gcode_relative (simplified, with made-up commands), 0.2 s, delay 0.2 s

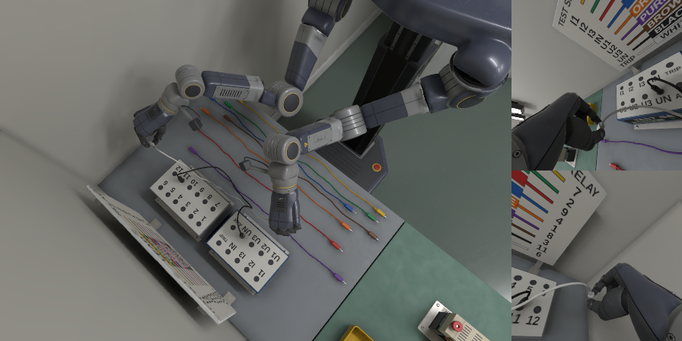R 706 -352 205, 29 -14 -95, 91 -27 32, 0, tips 18 36 124, 19 57 126, 7 45 62, -10 43 56, -22 42 51. L 624 106 188, -2 35 -94, -87 -47 -16, 0, tips 15 -36 124, 17 -57 126, 6 -45 64, -10 -41 57, -21 -40 52. Base. Camera 765 182 1082, -22 -26 -94, -68 73 -5

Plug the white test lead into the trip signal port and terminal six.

T1 G91 G1 X10.0 Y7.7 Z3.0 A6.7 B0.2 C0.0 S0.0
T2 G91 G1 X20.2 Y-17.7 Z8.0 A-7.7 B-3.2 C0.7 S0.0
T2 M100 (little) -0.6 -1.6 -1.4
